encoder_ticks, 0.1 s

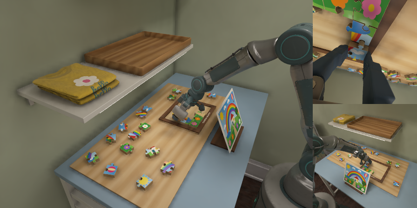R joints -4 22 112 17 19 -27, 630 60 54, 46 12 -88, -26 97 0, 44. Torso joints 18. Base. Camera 80 747 694, 60 -59 -54, -71 -71 -1
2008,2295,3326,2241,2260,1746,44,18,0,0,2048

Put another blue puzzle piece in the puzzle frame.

2009,2299,3327,2246,2256,1741,34,18,0,0,2048
